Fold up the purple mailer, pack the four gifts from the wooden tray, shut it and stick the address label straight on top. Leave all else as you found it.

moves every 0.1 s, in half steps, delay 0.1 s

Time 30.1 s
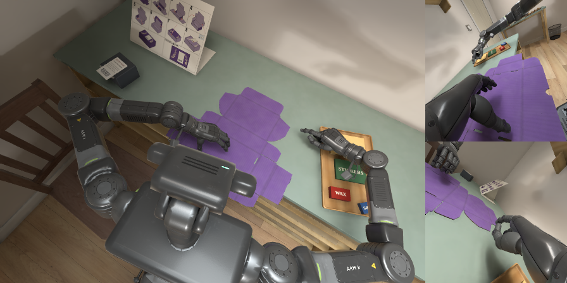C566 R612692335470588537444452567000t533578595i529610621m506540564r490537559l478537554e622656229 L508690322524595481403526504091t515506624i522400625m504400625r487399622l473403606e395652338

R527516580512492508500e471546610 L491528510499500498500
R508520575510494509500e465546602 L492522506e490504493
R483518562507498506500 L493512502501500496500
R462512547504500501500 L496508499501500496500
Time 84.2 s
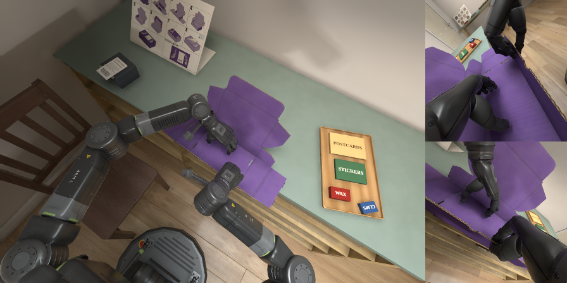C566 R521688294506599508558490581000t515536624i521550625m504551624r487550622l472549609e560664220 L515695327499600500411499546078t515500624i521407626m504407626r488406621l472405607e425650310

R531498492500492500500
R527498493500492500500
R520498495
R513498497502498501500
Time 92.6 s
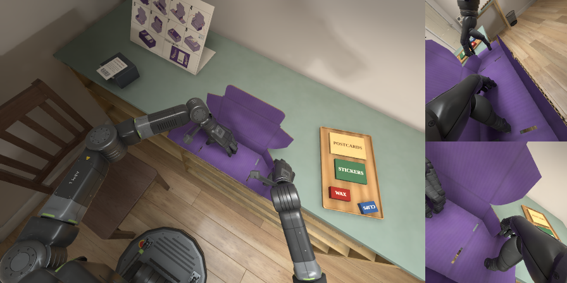C566 R563693298493599511552494585067t515506624i521588625m504587625r487588622l472590609e572664197 L515699326502600500411502545094t515507625i521400626m503396624r487399621l473401605e424653310

R478500498 Lt500484503i500508502m501507502
R484500500498500499500 Li499507501
Lt500485503
Li499506501
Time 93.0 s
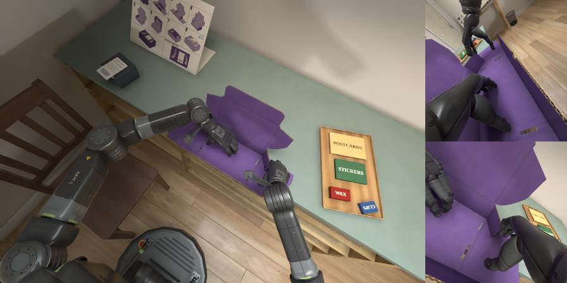C566 R559693297494599509553496585066t514506624i521588625m504587625r487588622l472590609e572664198 L516699326502600500411502545092t515507625i521402626m504397624r487399621l473401605e424653310

Lt500487502
Li500505501m500505501
hold
hold
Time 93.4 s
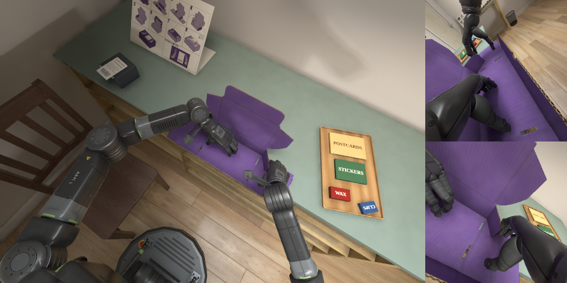C566 R559693297493599509553496585066t515506624i521587625m504587625r487588622l472590609e572664198 L516699326502600500411502545092t515507625i521402626m504397624r487399621l473401605e424653310

Lt500488502
R498500501 Lt500490502i500503500
Ri500498500 Lt500491502
R496500501 Lt500492501i500502500
R498500501 Lt500493501i500501500m500504501
Lt500494501
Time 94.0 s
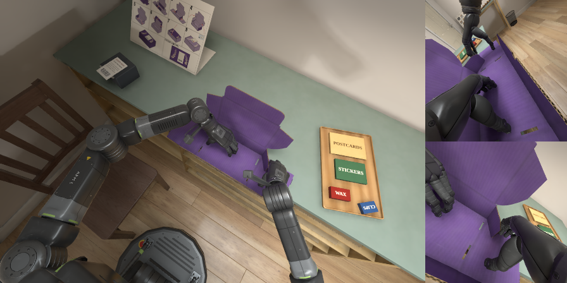C566 R559693297493599509553496585066t514506624i521587625m504587625r487588622l472590609e572664198 L516699326502600500411502545092t515507624i521402626m504398624r487399621l473401605e424653310

Ri500499500 Lt500495501i500500501
R495500503t500495500i500505500m500505500r500505500l500505498 Lt500496501i500499500m500503501
R488500507498500501500t500489500i499512500m500511500r500511500l500509496
R478500512497500503500i500514500e495494519 Lt500497501
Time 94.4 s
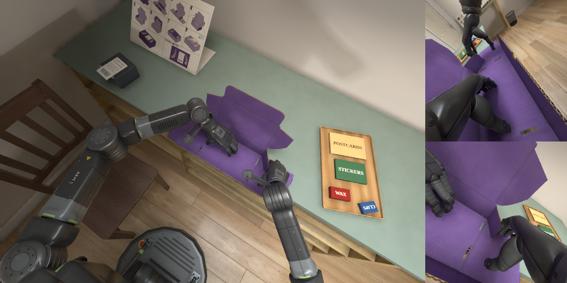C566 R559693297493599509553496585068t514505624i521588625m504588625r487589622l472591609e572664198 L516699326502600500411502545093t515508624i521402626m503397624r487399621l473401605e424653310

R467500520497500503500i500511499m500506500
R460500524497500503500 Li500498500
R455500527499500504500
R455500527500500506500i501499500 Lt500498501
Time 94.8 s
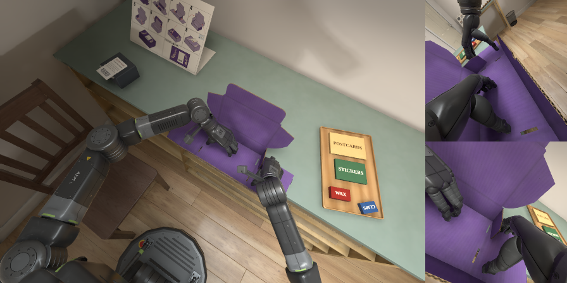C566 R553693301491599507553499585090t514495624i520603625m504598625r487599622l472599605e570664204 L516699326502600500411502545093t515508624i521402626m503398624r487399621l473401605e424653310

R458500525502500507500 Lt500497501i500499500
R470500519i502497501 Lt500494501i500501500
R487498509 Lt500490502i500503501m501505502
R512494495499500498500i501498500 Lt500487502i500504501m501506502
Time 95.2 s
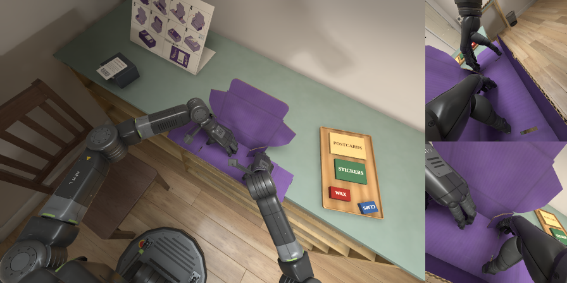C566 R545693305487599508554500584090t514495624i521601625m504598625r487599622l472599605e567665209 L516699326502600500411502545093t515508624i521402626m503397624r487399621l473401605e424653310

R537490479497500495500 Lt500488502
R557488468494500492500 Lt500489502i500503500m500506501
R562488463494498490500i501500500e525480461 Lm500505501
R555490468494498490500i500500501 Lt500491501i500502500e502506499
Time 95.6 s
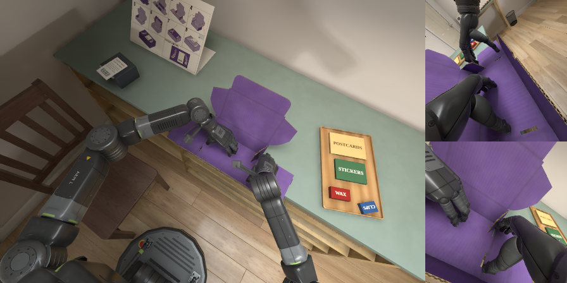C566 R551692302490599506554500584088t514495624i521598625m504598625r487599622l472599605e569664206 L516699326502600500411502545093t515508624i521402626m504397624r487399621l473401605e424653310

R540494476496500493500i499500500 Lt500492501
R520496487 Lt500494501i500501500m500504501
R508498494 Lt500495501
Li500500501
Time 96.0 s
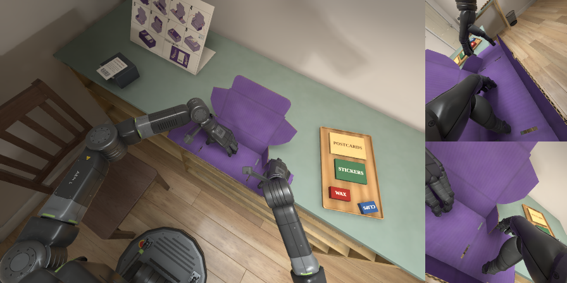C566 R559691297495600503553500585088t514495624i521598625m504598625r487599622l472599605e572661201 L516699326502600500411502545094t515508624i521402626m503397624r487399621l473401605e424652310

Lt500496501i500499500m501503501
hold
R499498502t501498500i500502500m500503500r500503500l500502499 Lt500497501
R504490501499494502500t501493499i500507499m500508500r500508500l500506497
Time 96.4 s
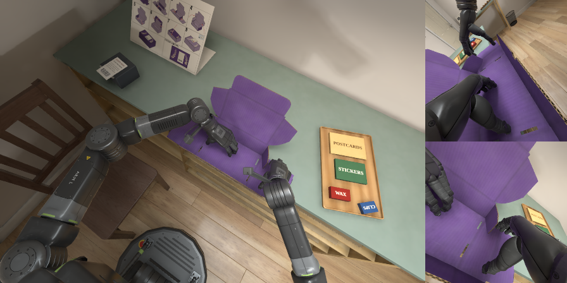C566 R560690296496600503553500585088t514495624i521598625m504598625r487599622l472599605e572661200 L516699326502600500411502545094t515508624i521401626m504397624r487399621l473401605e424652310

R506480502499488504500t500488496i500512496m500513497r500513497l500510494
R512464501500480508500t500485493i500515492m500516493r500512495l500514491
R515452500501474511500t502483491i500515491m500513492r501512493l499515488
R519440499503468513500t498483489i500515489m500516489r500518487l497515486
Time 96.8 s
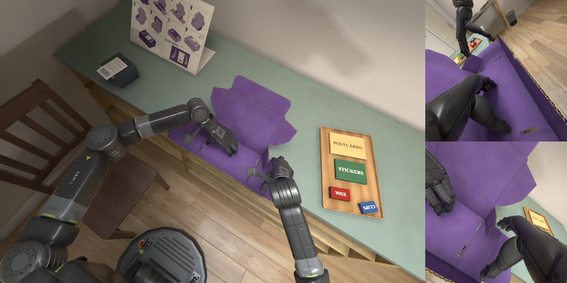C566 R561687297493600502546501589096t515483621i521611621m504612622r487611619l472609599e573659200 L516699326502600500411502545094t515508624i521401626m504397624r487399621l473401605e424652310

R518436501502464515500t498487490i500514489m500512491r500513490
R518436501502464515500t499493493m500510492r500508493l498505494
R514440502502466515500t501496495r500505496
R504456501502474515500l500501498 Lt500497501
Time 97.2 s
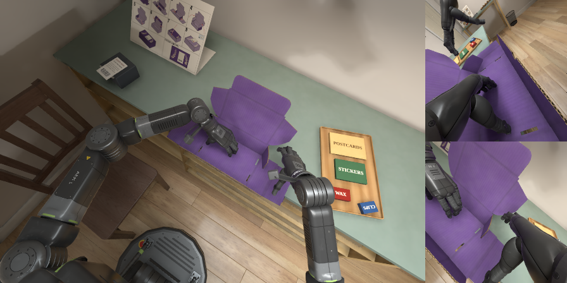C566 R564675296482598501524503597096t514465609i521629608m504628610r487628607l469624585e573655200 L516699326502600500411502545094t515508624i521401626m504397624r487399621l473401605e424652310

R491478502501486513500r500502498
R475506499497500512500
R463524498495510511500
R461536499495514509500
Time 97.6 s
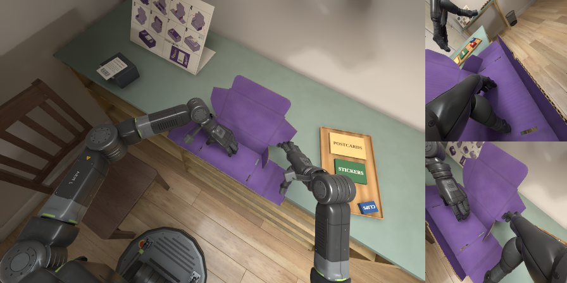C566 R563669296473596499513505599096t515464606i521630607m504631608r487631604l470623586e573653202 L516699326502600500411502545094t515508624i521401626m504397624r487399621l473401605e424652310

R469536500498514508500
R480538498498510508500
R488532499498506506500
R492530498499504504500
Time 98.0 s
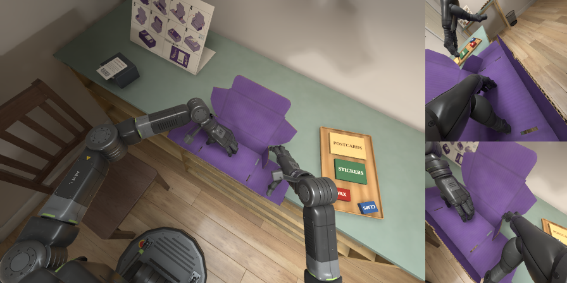C566 R556676296467594499521508598096t515463606i521630607m504631608r487631604l470623586e573658200 L516699326502600500411502545094t515508624i521401626m504397624r487399621l473401605e424652310

R493526496499504504500e503508488
R491524493
R489520495498504501500
R482518497498508501500m500499501
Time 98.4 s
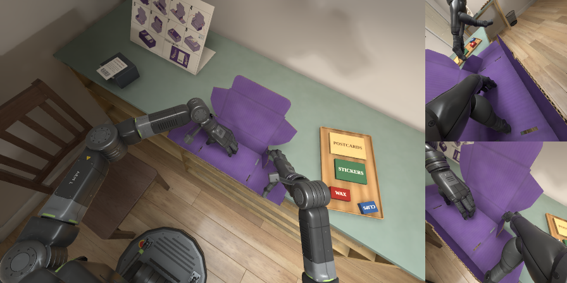C566 R555682295465594500523509597096t515463606i521630607m504631607r487631604l470623586e573660198 L516699326502600500411502545094t515508624i521401626m504397624r487399621l473401605e424652310

R476518497495514503500
R471512498496520501500
R467512499496524501500
R465514498498524499500m501499500
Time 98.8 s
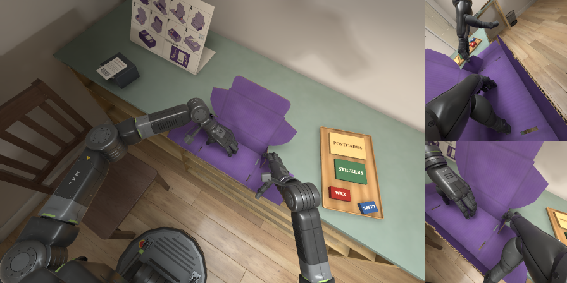C566 R551685294464593501532512594096t515463606i521630607m503631608r487631604l470623586e573662197 L516699326502600500411502545094t515508624i521401626m504397624r487399621l473401605e424652310

R465518498500522500500
R469520500503520497500
R470522502505518495500
R474522505508518492500m502498501
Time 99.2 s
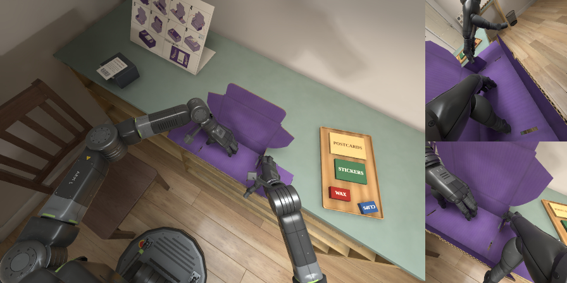C566 R544688294465594507547510588096t515463606i522630607m503631607r487631604l470623586e572664197 L516699326502600500411502545094t515508624i521401626m504397624r487399621l473401605e424652310

R477522508509518490500
R478522511510518488500
R480524513510518486500i498499500
R482524514511516484500m503498502
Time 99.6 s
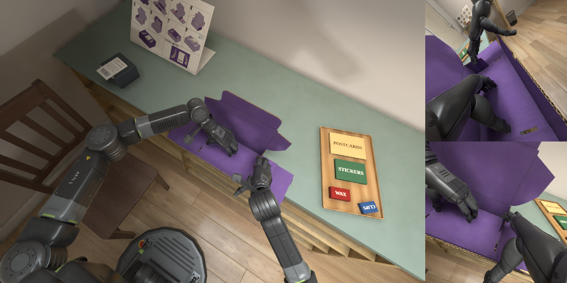C566 R540692296474595519559500581096t515463606i522630607m503630607r487631604l470623586e571667198 L516699326502600500411502545094t515508624i521401626m504397624r487399621l473401605e424652310

R483524516509516484500i497499501
R482524518507518483500m503499502
R482526520505518481500m503499501
R484526518503516480500
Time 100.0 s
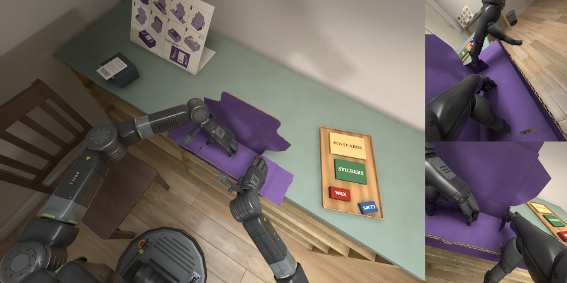C566 R537696299488595529568486572096t515464606i522631606m503630608r487631604l470623586e568671202 L516699326502600500411502545094t515508624i521401626m503397624r487399621l473401605e424652310

R487526517503514480500m504498501
R490526514500510484500e482506528
R490522512500506485500
R495514509499504489500m505497502
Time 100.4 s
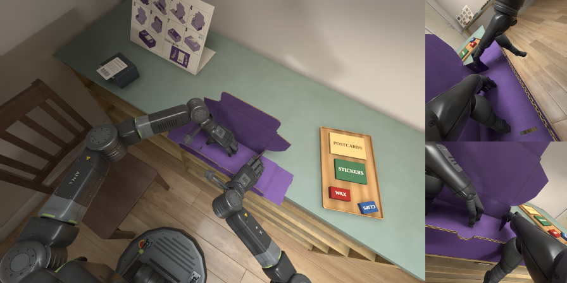C566 R535700302505594533573474564096t515464606i521630607m503631608r487631604l470623586e563674208 L516699326502600500411502545094t515508624i521401626m503397624r487399621l473401605e424652310

R496512505i498498501
R497510503496500499500
R497510503496498499500m505497502
R497508503
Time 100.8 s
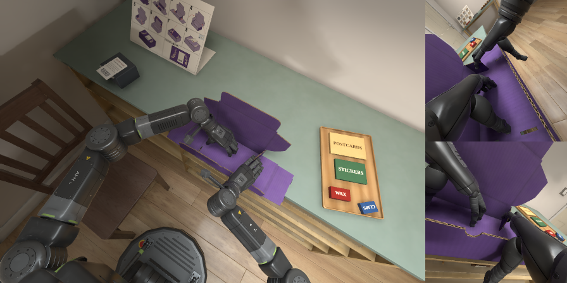C566 R535701302511594533573470561096t515464606i521630607m503631608r487631604l470623586e562675210 L516699326502600500411502545094t515508624i521401626m503397624r487399621l473401605e424652310

Ri497499501
Rm506496502
L494530500t500487502i500506501m501507502r500508500l500505502
L494528500t501470502i500515502m501511502
L496522501t502452498i499524501m501516501
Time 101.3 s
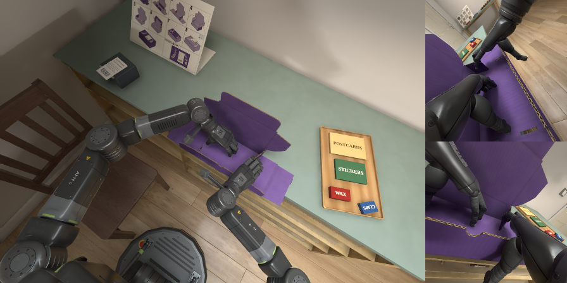C566 R535701302512594533573469561096t515464606i521630607m503631608r487631604l470623586e562675211 L516699326502600500411501545093t515508624i521401626m503397624r488401621l473403606e424652310

Rm506496502 L496514499t503448496i499526501m501518501
L498502499t503455493i500522499m500511500r500502500l499498499
L499484498t504465486i500521495m500514498r500505500l499501500
L496452501t498519502i501505498m500511500r500516500l499508501
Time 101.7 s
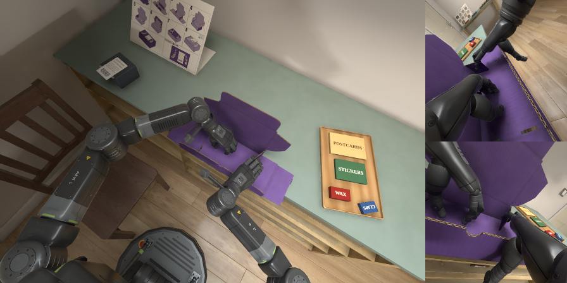C566 R535701302512594533573469561096t515464606i521630607m503631608r487631604l470623586e562675211 L516698326500600500411500545028t517461622i520422627m504415625r488407621l474410609e425651310

Ri498498500m506496502 L496414501t497533506i501490500m500502501r500511500l499507500
L494418498500498500500t498536506i501481501m500491501r500501500l499497499e499456502
L496456499t500522501i500485500m500489500r500492500l499492498
Lt500511500i500492500r500493500
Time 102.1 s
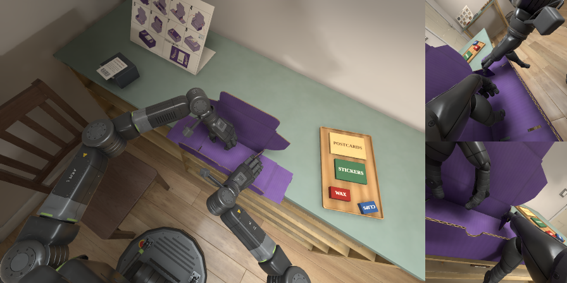C566 R535701303512594533572469562096t515464606i522629607m504631608r487631604l470623586e562674211 L515685327500600500411500545047t515483624i521421625m504420625r488419622l473417610e424645311

Ri496500500
R500498500500500500500 L498498499
Rt501501500
Ri496500500m505496502
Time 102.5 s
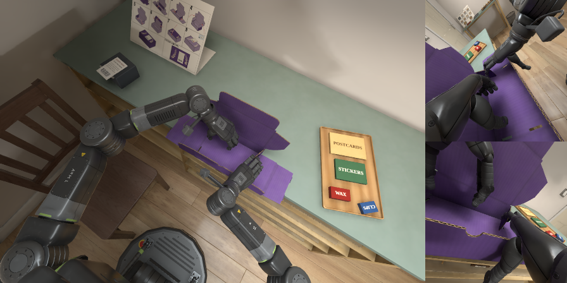C566 R535701303512594533572469562096t515464606i522629607m505630608r487631604l470623586e562674211 L515684327499600500410500545066t515494624i521413625m504413625r487412622l472410609e424644311

R499500498i497501500
Rm503497502
Ri497501499m502497501 L496492499500498500500
R499506496498498501500i497501499 L489470503500492500500
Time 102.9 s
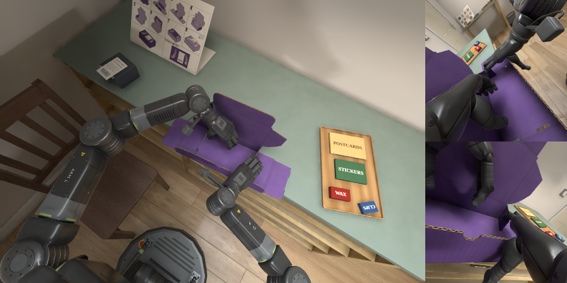C566 R535701303512594533572469562096t516464606i521629608m506630609r487631604l470623586e562674211 L515683327500600500410500545066t515494624i521413625m504413625r487412622l472410609e424643311

R500510494497498503500t499499500m501497501 L479454507502484499500
Ri498501499 L467462514502474499500
Rm501497502 L459480520500466500500
Rm501497502 L454492524498462501500
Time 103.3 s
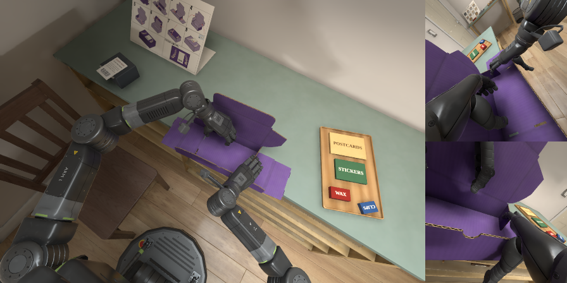C566 R535701302511594532572470563096t515464606i521631606m506630608r487631604l470623586e562675210 L511677328500600501406500535066t515494624i521413625m504413625r487412622l472410609e418640312

Rm500498502 L453492526498460499500
Rm500498501 L451494526500460500500e437486503
L451494526500460500500
Ri498499501 L452494524500460500500
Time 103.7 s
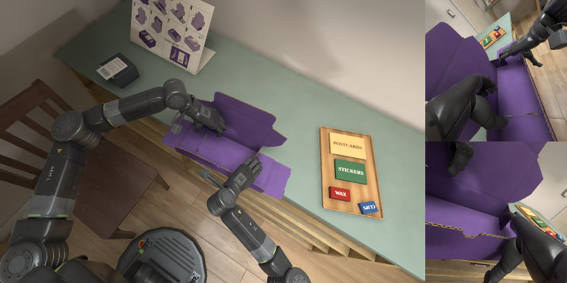C566 R535701302511594532572470563096t515463606i520631606m504630609r487631604l470623586e562675210 L501675334500600500400500508066t515494624i521413625m504413625r487412622l473410609e405639313

L454496524501460498500
Ri499498501m501499500 L455496527499460498500
L461502528497462495500
L467506530496462493500
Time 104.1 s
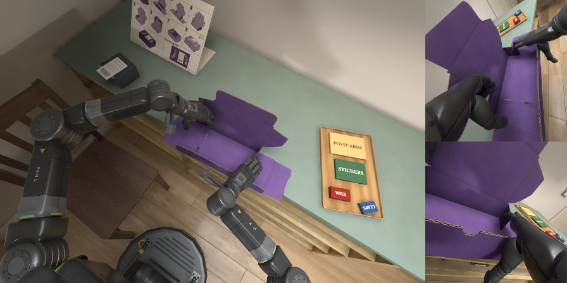C566 R535702302511594531572471563096t515463606i520630607m504630609r487631604l470623586e562675211 L492675339501600500402501480066t515494624i521413625m504413625r488412622l473410609e394637312

L469512529494462492500
Rm501499501 L471512529494462490500e465502492
Ri500500501 L471512529494462490500
L471510529494462490500
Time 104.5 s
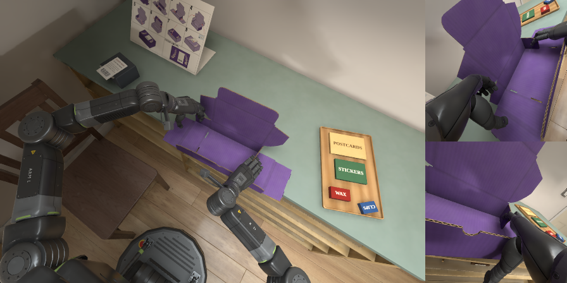C566 R535702302511594531572471563096t515463606i520629607m504630608r487631604l470623586e562674210 L485677345507600497411505455066t515494624i521413625m504413625r488412622l473410609e386638311

L471514529494462490500
L474514532495464488500
Ri500500499 L480518534493468488500
L494524538491476487500
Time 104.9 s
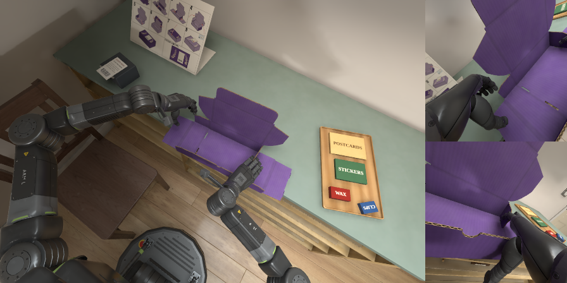C566 R535702302511594531572471563096t515463606i520629608m504630608r487631604l470623585e562674210 L480680352516599496427509433066t515494624i521413625m504413625r488412622l472410609e381639310

L507528541491486489500
Rm501500500 L521532543491494489500
L526530541491500487500
Ri500501499 L520526533493500490500e531516509
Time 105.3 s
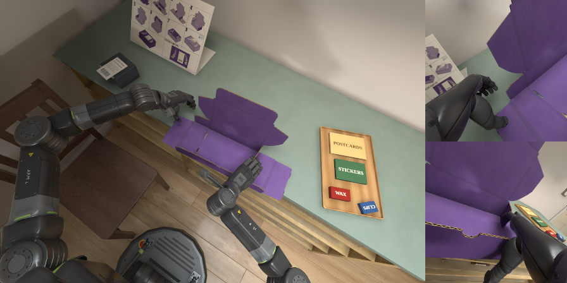C566 R535702302511594531572471563096t515463606i521629607m504630608r487631604l470623585e562675210 L481685361525597492436510424066t515494624i521413625m504413625r488412622l472410609e383643310

L513516520496500493500
Ri500501500
Rm500500501 L502498501
Rm500500501
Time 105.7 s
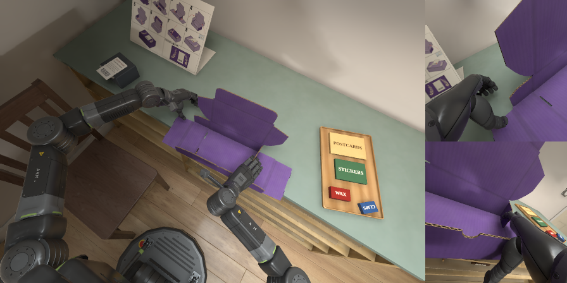C566 R535702302511594531572471563096t515463606i521630606m504630608r487631604l470624585e562675210 L484690365530595488436510424066t515494624i521413625m504413625r488412622l472410609e387646311

Rm500499500
Rm500500499
Ri500499500
hold
L501496496
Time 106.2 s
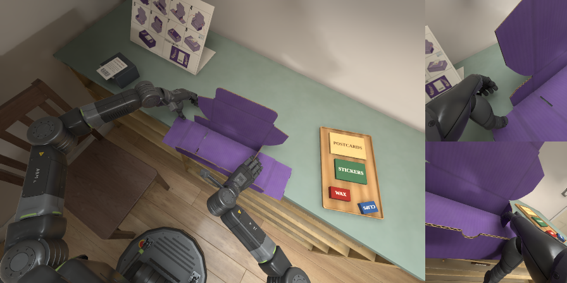C566 R535702302510594531572471563096t515463606i521630607m504631608r487631604l470624585e562675210 L484690366530595488436511424066t515494624i521413625m504413625r488412622l472410609e387646311

hold
Rm501499501
hold
Rt501500500
hold
R501500498502502501500
R499500498500506500500
R499500496500510500500
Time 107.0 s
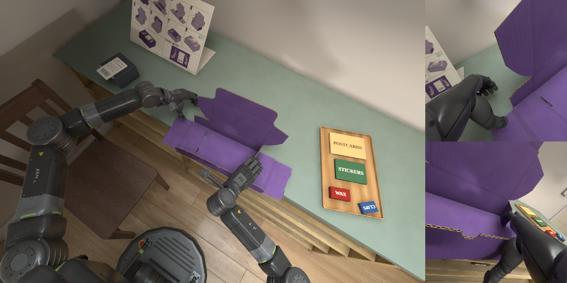C566 R535702302511594532573471562096t516464606i521629607m504630608r487631604l470624585e562675210 L484689365530595488436511424066t515494624i521413625m504413625r488412622l472410609e387645311

R499500496500514500500
R499502496500514500500t499500500
R497504495499510502500
R499504496m500499500
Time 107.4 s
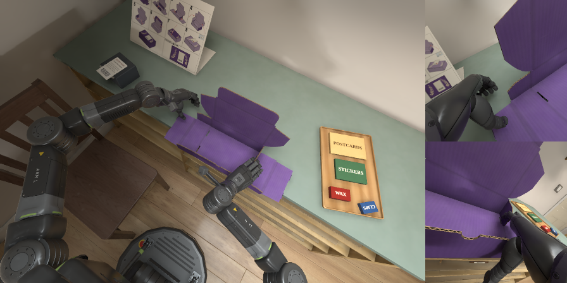C566 R534703302514594530578471556096t515464606i521630607m504630608r487631604l470624585e560676213 L484689366530595488436511424066t515494624i521413625m504413625r488412622l472410609e387645311

hold
hold
L497498489500500506500
L490500476501500513500
L479502463503498519500
